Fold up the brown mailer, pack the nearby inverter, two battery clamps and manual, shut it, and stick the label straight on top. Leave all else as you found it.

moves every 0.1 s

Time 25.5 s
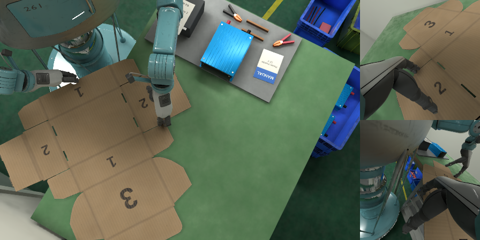C578 R400848357493598520600505508096t515488623i521606624m506608625e311796364 L481844333474594521466471589096t515512623i521394624m505395626e492804416

R497501502 L494503503501502501500m500497499
R494501505m498501500 L492503504
R495500504m499500500 L493503504
Rm500498500
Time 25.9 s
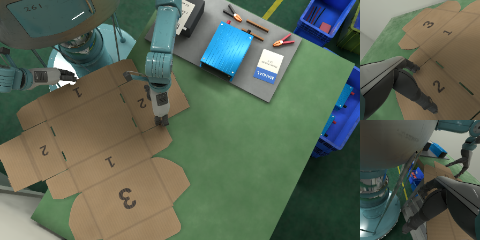C578 R398848358493598520600505508096t515488623i521606624m504609625e310795365 L479844334475594521467471590096t515512623i521394624m504391624e492805417

R500500500
L498502501502501502500
Lm501502501
hold
L498503502m502503501
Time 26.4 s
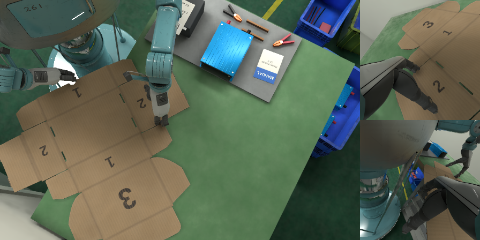C578 R398848358493598521600505508096t515488623i521606624m504607625e310795365 L479844334474594522468470590096t515512623i521394624m504391625e492805417

R500500501 L495503505
R500500502 L493502507m502504502
L494502506
Lm501506502
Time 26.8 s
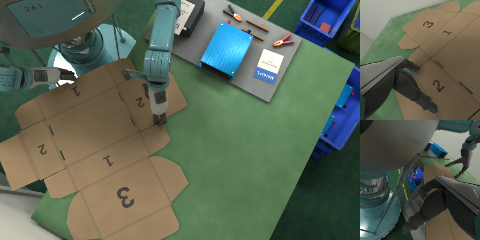C578 R398848359493598521600505508096t515488623i521606624m504605625e309795365 L477844336474594521467471590096t515512623i521394624m504390625e491805418

Rm500502500 Lm501507502
Lm501508501
Rm499503500 Lm501508501
R500496500e497491489 L497498503m501509501e499496500
R500490500m499504500e494480478 L498491502e497490500
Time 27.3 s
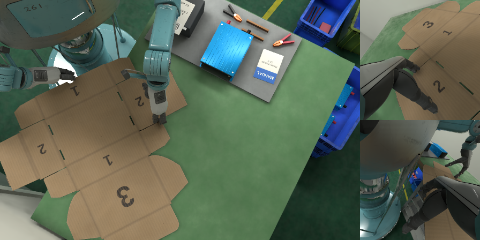C578 R398847359493598521600505508096t515488623i521606624m504604626e309794364 L477843336474594522468470590096t515512623i521394624m504393625e491804419

R501487499m499504500e495476476 L499488501e495488500
R500492500500501500500m501500500e497481480 L500492501m499497500e494492500
Rm500499500e498490487 Lm499495499
hold
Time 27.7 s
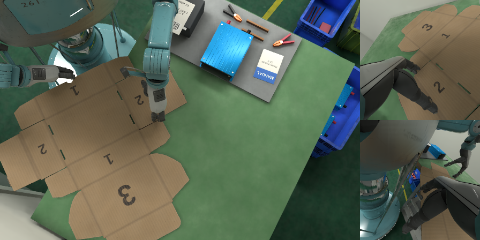C578 R398844359493598520600505507096t515488623i521606624m504607625e307786355 L477840337473594523468469590096t515512623i521394624m504396626e489801419

Rm500499500 L500500499
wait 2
Lt500501500i500498499m500499500
Lt500507497i500491496m500494498
Lt499515492i500485491m500486492
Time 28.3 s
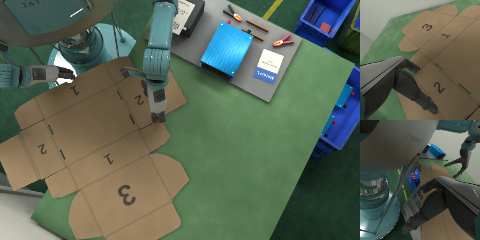C578 R398844359493598520600505507096t515488623i521606624m504606625e307786355 L477840336473594523468469590096t515515622i521393624m504392625e489801418

Lt500519487i500479485m500484489
Lt501516488i500485488m500486489
Lt502510491i500490491m500491492
Lt499505495m500492494
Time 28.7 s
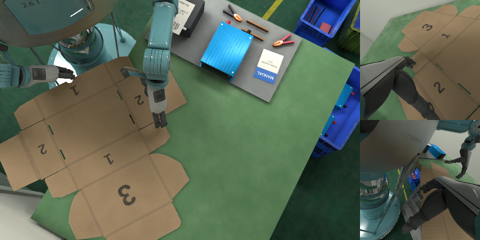C578 R398844359493598520600505507096t515488623i521606624m504606625e307786355 L477840336473594523468469590096t516535609i521373609m504374612e489801418

Lt499502497m500495496
Li500499499
R498491503t500506501i500494501m500494500 L492499498499503499500
R496477508t500511501i500489501m500488500 L480497494497507498500
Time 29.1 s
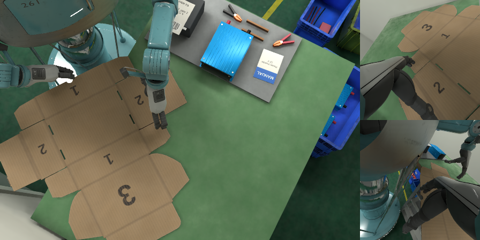C578 R398842359494598520600505507096t515489623i521604625m504605625e307785355 L475840336474594523470470590096t515536606i521371607m504369608e489801418

R495477495499501498500t500512501i500488501m500488500 L474498492495511498500
R496490470497503495500t500513500i500488500m500488500 L476503494494515498500
R498499452496505493500t500512500i500489500m500488500 L478506494493517497500
R498502448496506493500t500512500i500490500m500488500 L480507494493517497500
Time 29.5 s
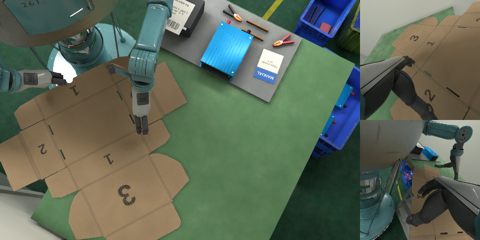C578 R397836349500599517600499503067t515506624i521587626m504588625e303780351 L465841333482597519488479597096t515536606i521370607m504369608e487802417

R498502448496506493500t500512500i500489500m500488500 L480507495493517497500
R498502448496506492500t500511500i500489500m500488500 L479507496493517497500
R498502448496505492500t500510500i500489500m500489500 L479507495493517497500
R498501448496505493500t500503500i500494500m500494500 L480507495493517498500
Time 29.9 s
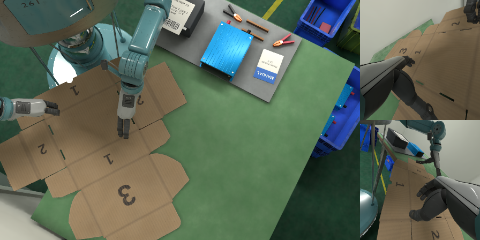C578 R396837326513599511599488495039t515519624i521573626m504573626e302776346 L457844330491599512513489599096t515536606i521370607m504369608e487802416

R498501449496506493500t500502500i500496500m500497500 L483509495493517498500
R499502449495506492500t500499500 L485513496493517497500
R499502450495506492500t500506499i500495499m500497499 L489518498493517497500
R498502449495506493500t500502500i500500499m500499500 L494521500493517497500
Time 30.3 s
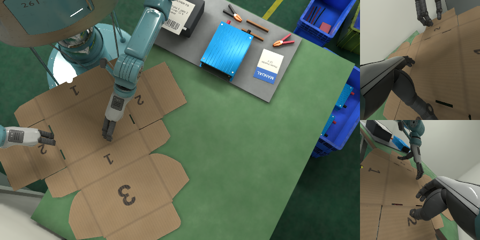C578 R396838303525597503596476488033t515522624i521569625m504570625e306777342 L450849328498600504538497593096t515536606i521370607m504369608e488801415

R498502449496505493500t500502500i500501500 L499521500495512498500
R498502449496505493500m500501500 L500518500
R498502449495506493500 L501515502500501500500
R499503448495506493500 L501514503t499499502
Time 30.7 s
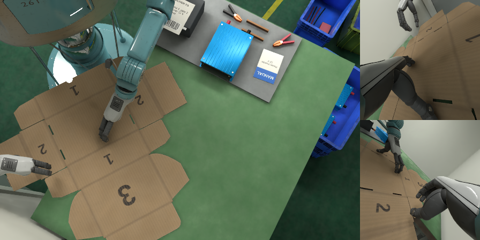C578 R396838281535593495592464482031t515523624i521570625m504570625e315783339 L450854328500600497547502588096t516538604i521370607m504368606e490800415

R500503461497504495500 Lt499498502m500502502
R500502483499502498500 Lm501502503
R499501496499501500500 Lt498498503m500503504
hold
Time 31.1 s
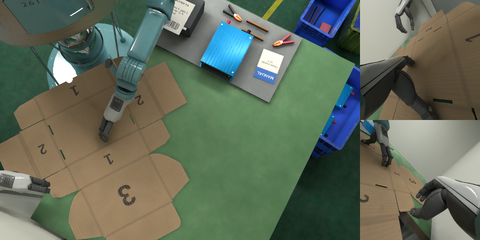C578 R396839271540591491589459479032t515523624i521570625m504570625e321785336 L450854328500600498547502588096t516538605i521370607m504368606e490800415

Lt498497503
hold
Lt498497504m501504504
R500501498 L501514503t498496504
hold
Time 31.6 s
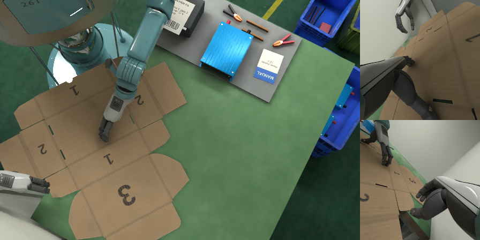C578 R395839271539591491589460479032t515523624i521570625m504570625e321785336 L450853327500600497547502588096t516538605i521370607m504368607e490800415

R501501498 Lt498496504m501505504
Lt497496505m501505505
Lt497495505
R501503499
R501511498500502500500 Lt497495505m501506504
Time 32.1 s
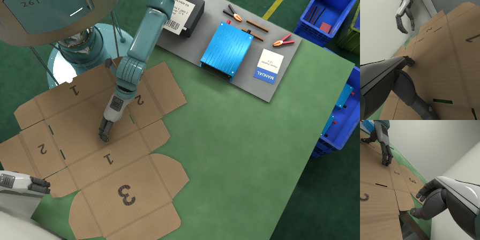C578 R396840271539591490589460479032t515523624i521570625m504570625e322785336 L450853327500600497547503588096t516537605i521370607m504368608e490800415

R501520498500504500500
R502524499500504500500
R503523500500504500500
R506519501500504500500 Lm501507505
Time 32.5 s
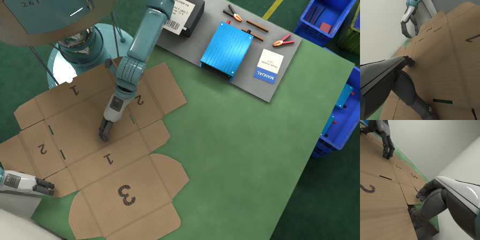C578 R397849271539591488587459474032t515523624i521570625m504570625e326789338 L450853327500600497547503588096t515537605i521370607m504368608e490800415

R511515504500504500500
R516507506500504500500 Lt497494505
R518499509
R515484507501497501500m500501501
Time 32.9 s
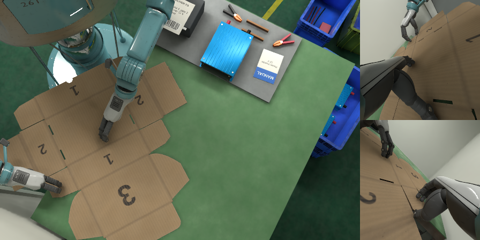C578 R402849273538591486587459471035t510520624i521570625m504570625e328791340 L450853327500600497547503588096t515537605i521370607m504369608e490800415

R515470506500491501500t505502500 Lm501508505
R520466505499487500500t506505500 Lt497494506
R527470505499484500500t505505500
R534478507499483500500t504505500e517492479
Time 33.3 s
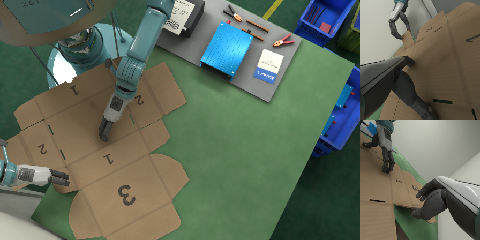C578 R411836276540591492591460489033t516523625i521570625m504570625e327787335 L450853327500600497547503588096t515537605i521370607m504369608e490800415

R536486509498483501500t502504500
R535495513498483503500 Lm501509505
R533503515498483505500
R530511516498484506500t499503499
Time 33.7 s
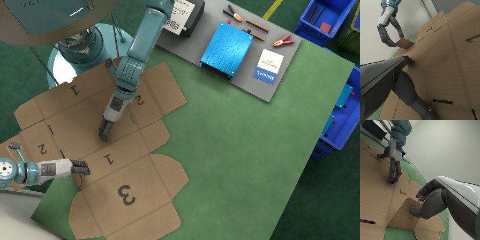C578 R426835283536593499592464514031t517525625i521570625m504570625e338785328 L450853327500600497547503588096t515537605i521370607m504369608e490801415

R526518515498484506500t499502499 Lt496494505
R520521511498486505500
R514521507498489504500t499500500 Lt496493506
R508518505498492503500 Lm501510506
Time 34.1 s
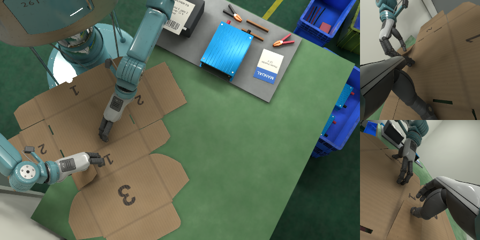C578 R433843288529596502590472533030t516526624i521570625m504570625e352784325 L450853327500600497547503588096t515537605i521370607m504369607e490801415

R503509501498495503500
R497487494497496505500t499499500
R492468487496497507500
R487460483495497507500
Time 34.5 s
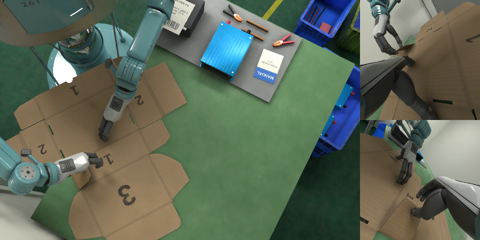C578 R431835285522598498590481539030t515525624i521570625m504570625e352781322 L450853327500600497547503588096t515537605i521370607m504369608e490801415

R483463481495497507500t500499500
R476473477495497507500 Lm501511506
R473488475495496507500
R480512481495496507500e501490493
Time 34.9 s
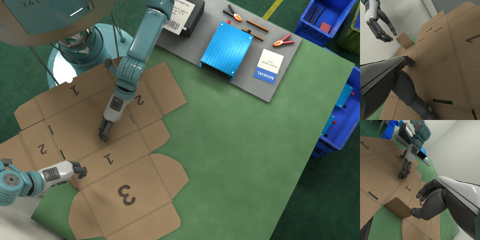C578 R420827275512599491589493545031t515524624i521570625m504570625e346774316 L450853327500600497547503588096t515537605i521370607m504369608e490801415

R490530490496497507500
R498533496497498505500
R501526499
R501515500 Lm501512506
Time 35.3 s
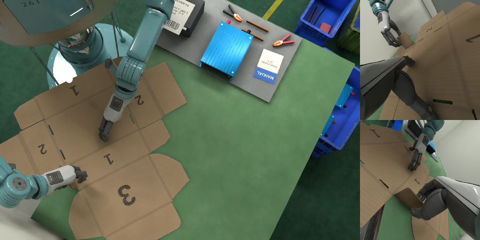C578 R419838274506599488588500548031t515524624i521570625m504570625e351774316 L450853327500600497547503588096t515537605i521370607m504369608e490800415

hold
Lt496492506
hold
Rt500503500i500496500m500496500 Lm501512507
Rt500504500i500495500m500495500
Rt500504500i500495500m500495500
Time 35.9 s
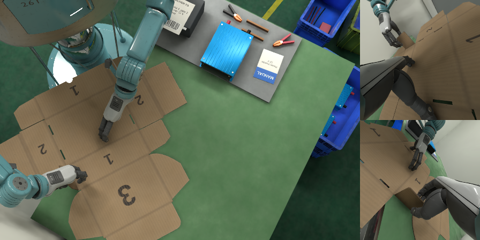C578 R419839274506599488588500548026t515526624i521567625m504567625e351775317 L450853327500600497547503588096t514537605i521370607m504369608e490800415

Rt500504500i500495500m500495500
Rt500503500i500495500m500495500 Lm502513507
Rt500503500i500494500m500495500 Lt497492507
Rt500503500i500494500m500495500
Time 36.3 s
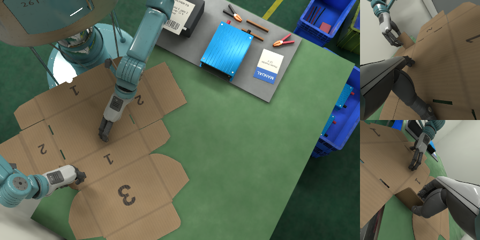C578 R419839274506599488588500548015t515530624i521560626m504561625e351775317 L450853327500600497547503588096t514537605i521370607m504369608e490801415

Rt500504500i500494500m500495500
Rt500504500i500494500m500495500
Rt500504501i500494500m500494500 Lt497492507
Rt500504500m500494499
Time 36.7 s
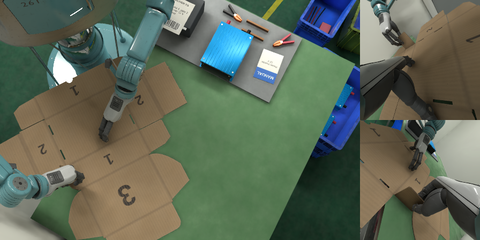C578 R419839274506599488588500548005t515534625i521553626m504554626e351775317 L450853327500600497547503588096t515537605i521370607m504369608e490800415

Rt500505500i500497499m500496500
R499500500499500499500t500502500i500496499m500499500 Lm501514506
R496495505493500496500t500508498i499493498m500498499
R493491511488500494500t501514495i499490496m500496497
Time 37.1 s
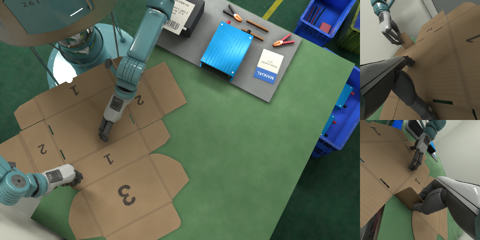C578 R418838275509598483588500547000t515536625i521551626m504551626e347776318 L450853327500600497547503588096t515538605i521370607m504369608e490800415

R491489515486500492500t502518493i499488495m500495497 Lt497491507
R491490517485500492500
R491492518485500492500i498488495 Lt497491507
R491493519485500491500m501495498
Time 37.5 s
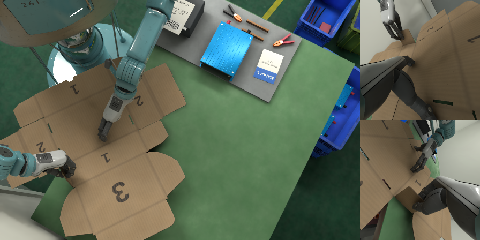C578 R415834281519590462588501547000t515537624i522550626m504551625e328779325 L449853327500600497548503588096t514537605i521370607m506369608e490800415

R491495520485500491500i498487495
R491497520485500492500 Lm498514507
R491500520485500492500
R490503521485499492500 Lt499491507m496513507
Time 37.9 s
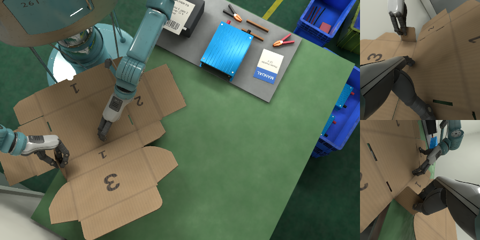C578 R411832288530576442589501546000t515537625i522549625m505550625e315779335 L449853327500600497548503588096t514537605i521370607m507370608e490800415

R490506521486499492500
R490510520486500492500
R490513519486500492500 Lt500491507m495514507
R490516518485500493500
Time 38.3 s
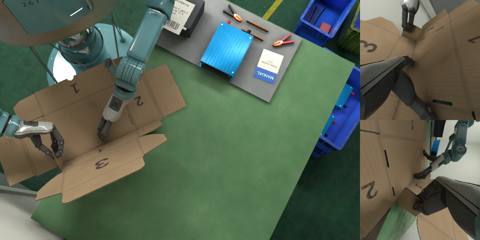C578 R407834296539557428588499547000t514536624i522549625m505549625e307781346 L449853327500600497549503587096t513537605i521370607m507370608e490800415

R491520517485500493500t505518494i498489496m500497499 Lm494514507
R492521515487500494500 Lt501491507
R495516508493500497500
Lm495513507
